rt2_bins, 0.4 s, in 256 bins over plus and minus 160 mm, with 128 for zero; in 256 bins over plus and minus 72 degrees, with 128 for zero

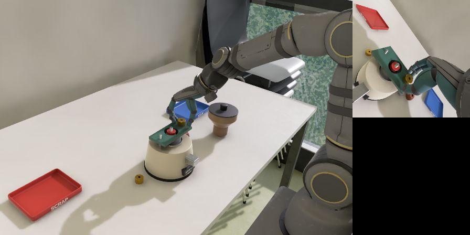R 468 -53 873, -1 0 -100, 98 20 -1, 30, tips 12 18 104, 20 61 106, 5 61 106. Base. Camera 27 594 1334, 50 -71 -50, -79 -61 6

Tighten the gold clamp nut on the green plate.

0 128 128 128 128 128 206 160 128 128 128 128 128 128 128 128 128 128 128 128
